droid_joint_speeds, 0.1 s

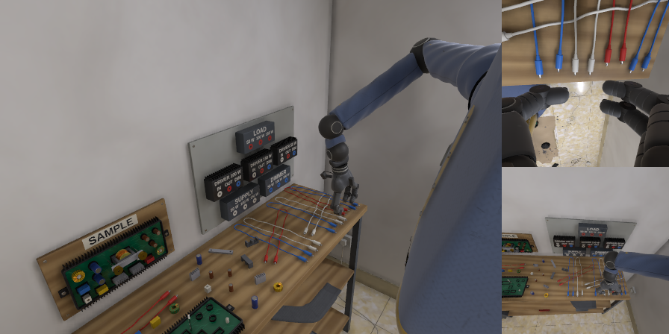R joints 102 64 -133 122 -73 -15 -120, 507 -498 89, -8 -21 -97, -5 -98 22, 44, tips 0 -34 159, 15 32 160, -15 32 160. Torso joints 840. Base. Camera 113 538 750, 60 -70 -40, -77 -63 -6

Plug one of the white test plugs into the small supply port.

[0.04, 0.03, 0.02, 0.05, -0.05, 0.02, 0.03, 0.72, 0.000, 0.020, 0.000, 0.000, -0.016, -0.001, 0.000, -0.018, -0.006, -0.056, 0.000, 0.000, 0.00]
